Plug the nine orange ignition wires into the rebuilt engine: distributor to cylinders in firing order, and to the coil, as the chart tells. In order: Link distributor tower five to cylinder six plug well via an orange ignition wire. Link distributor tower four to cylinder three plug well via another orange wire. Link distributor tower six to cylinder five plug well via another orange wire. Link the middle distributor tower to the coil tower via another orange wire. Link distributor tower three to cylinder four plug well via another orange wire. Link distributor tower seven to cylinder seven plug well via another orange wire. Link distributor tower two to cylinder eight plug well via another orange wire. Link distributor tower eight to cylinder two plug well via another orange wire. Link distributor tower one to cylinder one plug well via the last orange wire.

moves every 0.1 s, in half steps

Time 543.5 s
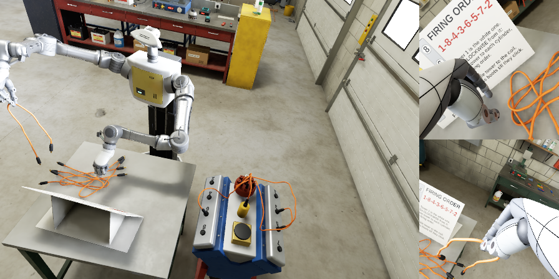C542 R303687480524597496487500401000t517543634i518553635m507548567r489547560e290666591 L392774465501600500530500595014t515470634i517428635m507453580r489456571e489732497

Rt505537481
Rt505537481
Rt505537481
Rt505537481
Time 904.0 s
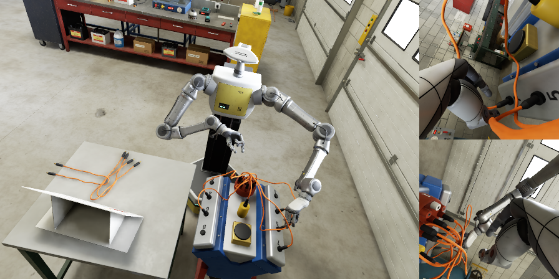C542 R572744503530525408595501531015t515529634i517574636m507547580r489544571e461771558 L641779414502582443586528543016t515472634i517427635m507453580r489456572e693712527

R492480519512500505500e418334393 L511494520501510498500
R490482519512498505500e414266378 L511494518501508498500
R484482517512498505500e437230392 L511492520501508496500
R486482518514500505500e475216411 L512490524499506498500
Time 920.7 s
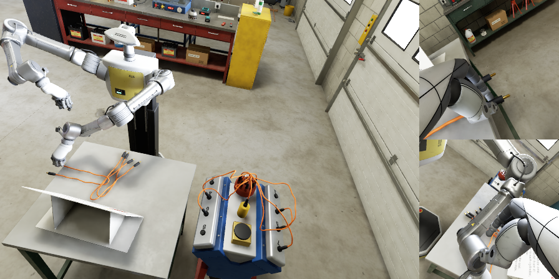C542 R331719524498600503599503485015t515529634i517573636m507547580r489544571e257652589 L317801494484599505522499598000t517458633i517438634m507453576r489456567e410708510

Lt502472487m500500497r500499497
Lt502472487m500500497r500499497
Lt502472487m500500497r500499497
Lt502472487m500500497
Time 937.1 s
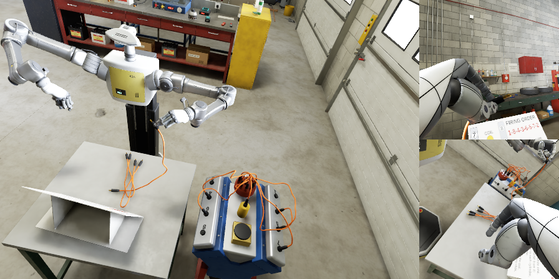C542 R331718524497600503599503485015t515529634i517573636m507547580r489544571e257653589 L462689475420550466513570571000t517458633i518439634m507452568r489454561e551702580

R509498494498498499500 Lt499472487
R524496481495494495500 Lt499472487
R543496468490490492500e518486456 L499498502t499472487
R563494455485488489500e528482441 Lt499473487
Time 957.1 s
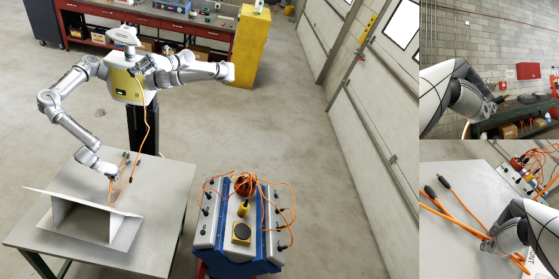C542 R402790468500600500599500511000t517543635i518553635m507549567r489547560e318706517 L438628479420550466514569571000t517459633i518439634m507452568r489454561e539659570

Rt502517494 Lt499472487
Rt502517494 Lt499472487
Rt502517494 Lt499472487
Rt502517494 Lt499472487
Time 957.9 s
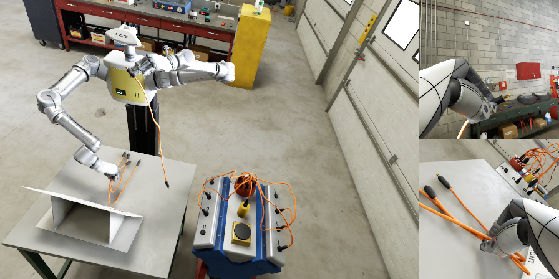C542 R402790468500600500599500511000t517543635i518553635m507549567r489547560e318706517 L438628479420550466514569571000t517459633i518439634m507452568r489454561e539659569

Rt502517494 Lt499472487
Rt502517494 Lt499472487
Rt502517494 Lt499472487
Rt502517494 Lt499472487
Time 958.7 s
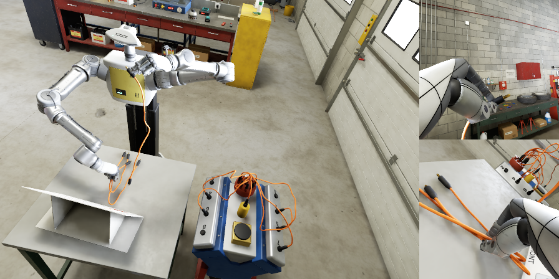C542 R402790468500600500599500511000t517543635i518553635m507549567r489547560e318706517 L438628479420550466514569571000t517459633i518439634m507452568r489454561e539659569

R488494503t502517494 Lt499472487
R482492503500504500500t502517494 Lt499472487
R476490504500506500500t502517494 Lt499472487
R470488504500508500500t502517494 Lt499472487
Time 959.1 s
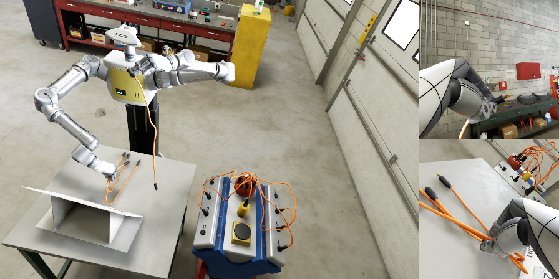C542 R398789468500600500600500507000t517543635i518553635m507549567r489547560e315704517 L438628479420550466514569571000t517459633i518439634m507452568r489454561e539659569

R466488505500508500500t502517494 Lt499472487
R464490503500510500500t502517494 Lt499472487
R464494505500510500500t502517494e473486509 Lt499472487
R462498506500510500500t502517494e475486508 Lt499472487
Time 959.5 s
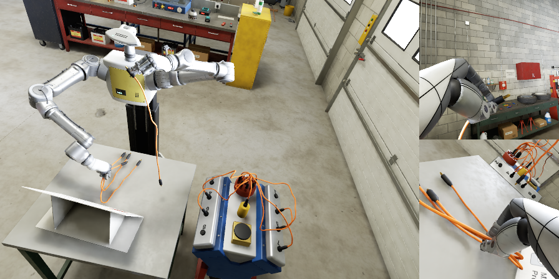C542 R391787468500600500600500500000t517543635i518553635m507549567r489547560e308701519 L438628479420550466514569571000t517459633i518439634m507452568r489454561e539659569

R462502506500510500500t502517494 Lt499472487
R465506507500510500500t502517494 Lt499472487
R469508506500508500500t502517494 Lt499472487
R473508507500508500500t502517494 Lt499472487
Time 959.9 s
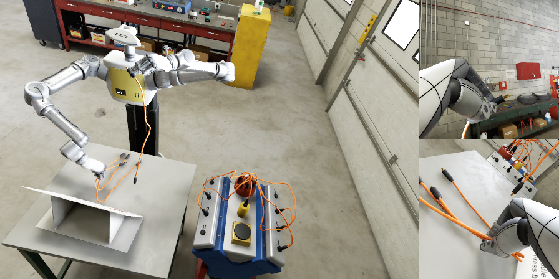C542 R384789468500600500600500494000t517543635i518553635m507549567r489547560e303699521 L438628479420550466514569571000t517459633i518439634m507452568r489454561e539659570

R479506506t502517494 Lt499472487
R487504505500504500500t502517494 Lt499472487
Rt502517494 Lt499472487
R497498503t502517494 Lt499472487
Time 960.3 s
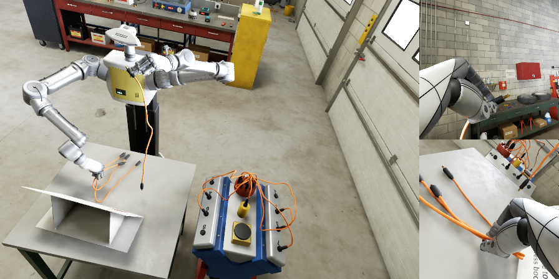C542 R382790469500600500600500491000t517543635i518553635m507549567r489547560e301699522 L438628479420550466514569571000t517459633i518439634m507452568r489454561e539659570

Rt502517494 Lt499472487
R497498503t502517494 Lt499472487
Rt502517494 Lt499472487
Rt502517494 Lt499472487
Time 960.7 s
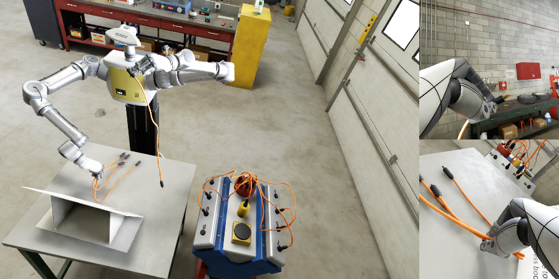C542 R382790469500600500600500491000t517543635i518553635m507549567r489547560e300699522 L438628479420550466514569571000t517459633i518439634m507452568r489454561e539659570

Rt502517494 Lt499472487
Rt502517494 Lt499472487
Rt502517494 Lt499472487
Rt502517494 Lt499472487
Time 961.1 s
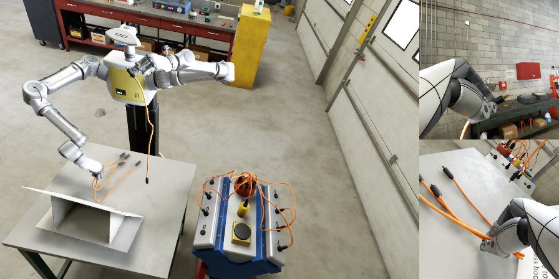C542 R382790469500600500600500491000t517543635i518553635m507549567r489547560e300699522 L438628479420550466514569571000t517459633i518439634m507452568r489454561e539659570

Rt502517494 Lt499472487
Rt502517494 Lt499472487
R499496502t502517494 Lt499472487
R495494503t502517494 Lt499472487
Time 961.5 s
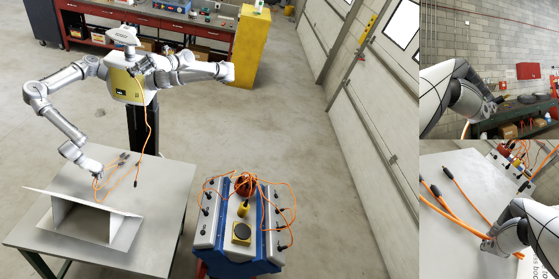C542 R382790469500600500600500491000t517543635i518553635m507549567r489547560e300699522 L438628479420550466514569571000t517459633i518439634m507452568r489454561e539659570

R491492504498502501500t502517494 Lt499472487
R486488504498504501500t502517494 Lt499472487
R485482504500506500500t502517494 Lt499472487
R479476506499506498500t502517494 Lt499472487
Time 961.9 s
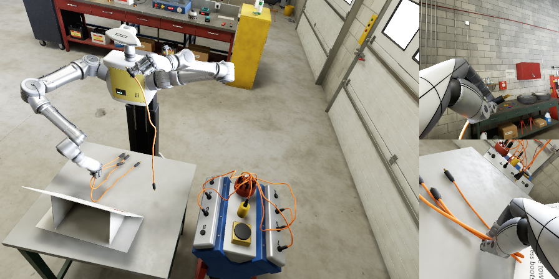C542 R379788469500600500599500488000t517543635i518553635m507549567r489547560e298697523 L438628479420550466514569571000t517459633i518439634m507452568r489454561e539659570

R475476507499508498500t502517494e484478508 Lt499472487
R471480508500508500500t502517494 Lt499472487
R469486508500508500500t502517494 Lt499472487
R468492510500508500500t502517494 Lt499472487
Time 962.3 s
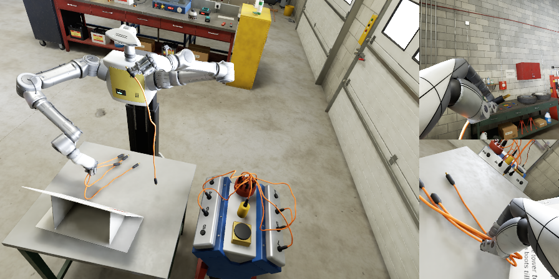C542 R374784470500600499598500482000t517543635i518553635m507549567r489547560e294691525 L438628479420550466514569571000t517459633i518439634m507452568r489454561e539659569

R466500511500508500500t502517494 Lt499472487
R468504510500508500500t502517494 Lt499472487
R470508510500508500500t502517494 Lt499472487
R474508511500506500500t502517494 Lt499472487
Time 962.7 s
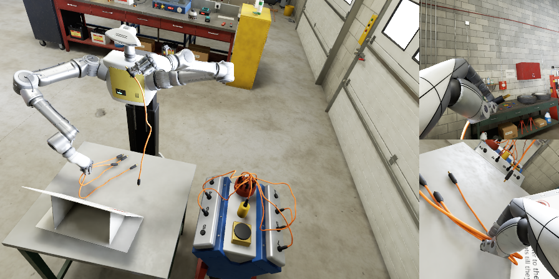C542 R368785471500600499597500477000t517543635i518553635m507549567r489547560e289690528 L438628479420550466514569571000t517459633i518439634m507452568r489454561e539659569

R479506507500506500500t502517494 Lt499472487
R487502505t502517494 Lt499472487
R491500504t502517494 Lt499472487
Rt502517494 Lt499472487
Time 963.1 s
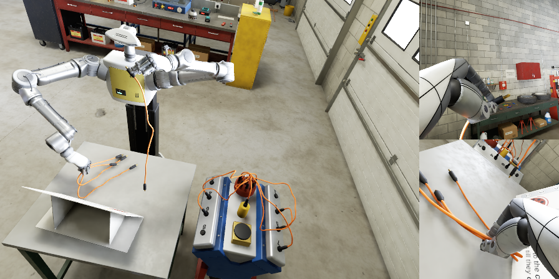C542 R365786472500600500597500475000t517543635i518553635m507549567r489547560e287690530 L438628479420550466514569571000t517459633i518439634m507452568r489454561e539659570

Rt502517494 Lt499472487
Rt502517494 Lt499472487
Rt502517494 Lt499472487
Rt502517494 Lt499472487
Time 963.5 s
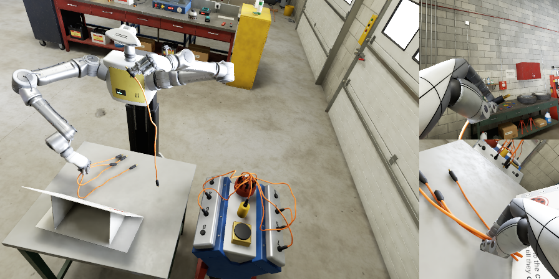C542 R365786472500600500597500475000t517543635i518553635m507549567r489547560e287690530 L438628479420550466514569571000t517459633i518439634m507452568r489454561e539659570

Rt502517494 Lt499472487
Rt502517494 Lt499472487
Rt502517494 Lt499472487
Rt502517494 Lt499472487
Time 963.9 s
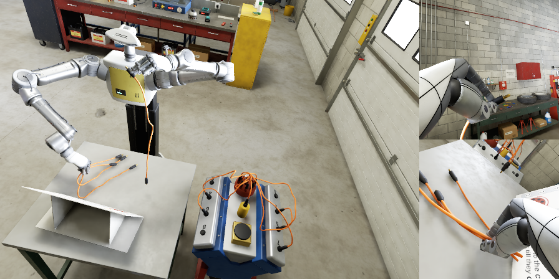C542 R365786472500600500597500475000t517543635i518553635m507549567r489547560e287690530 L438628479420550466514569571000t517459633i518439634m507452568r489454561e539659570

Rt502517494 Lt499472487
Rt502517494 Lt499472487
Rt502517494 Lt499472487
R499496504t502517494e507492496 Lt499472487
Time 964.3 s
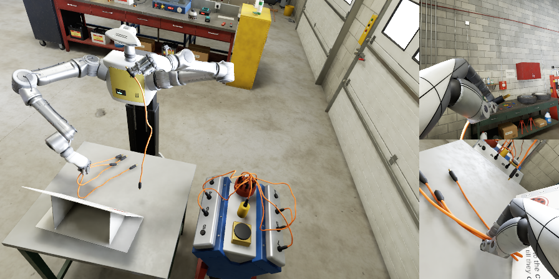C542 R365786472500600500597500474000t517543635i518553635m507549567r489547560e287690530 L438628479420550466514569571000t517459633i518439634m507452568r489454561e539659570

R497492505500502500500t502517494e504488499 Lt499472487
R495484505t502517494e499490502 Lt499472487
R493478506500504500500t502517494e497490503 Lt499472487
R491472504500506500500t502517494e494480508 Lt499472487
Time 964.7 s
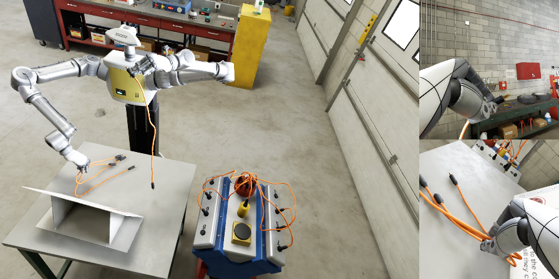C542 R364783473500600500596500472000t517543635i518553635m507549567r489547560e287686530 L438628479420550466514569571000t517459633i518439634m507452568r489454561e539659570

R491466506500506500500t502517494e494478508 Lt499472487
R489464507500506500500t502517494 Lt499472487
R489464507500506500500t502517494 Lt499472487
R489464507500506500500t502517494 Lt499472487
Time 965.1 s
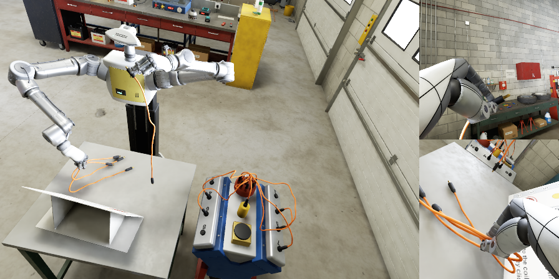C542 R362776473500600500595500468000t517543635i518553635m507549567r489547560e285680532 L438628479420550466514569571000t517459633i518439634m507452568r489454561e539659570

R489466507500506500500t502517494 Lt499472487
R491470506500506500500t502517494 Lt499472487
R493476506t502517494 Lt499472487
R495484505500502500500t502517494 Lt499472487
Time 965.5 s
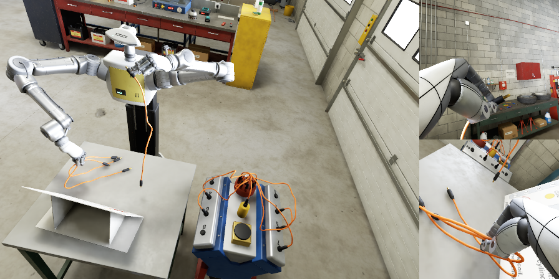C542 R360771474500600500594500465000t517543635i518553635m507549567r489547560e284675535 L438628479420550466514569571000t517459633i518439634m507452568r489454561e539659570

R497490505t502517494 Lt499472487
Rt502517494 Lt499472487
R499496502t502517494 Lt499472487
Rt502517494 Lt499472487
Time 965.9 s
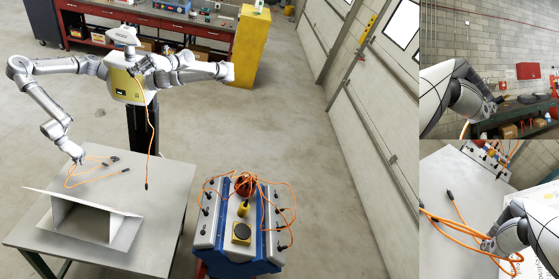C542 R360770474500600500593500464000t517543635i518553635m507549567r489547560e283674535 L438628479420550466514569571000t517459633i518439634m507452568r489454561e539659570

Rt502517494 Lt499472487
Rt502517494 Lt499472487
Rt502517494 Lt499472487
Rt502517494 Lt499472487
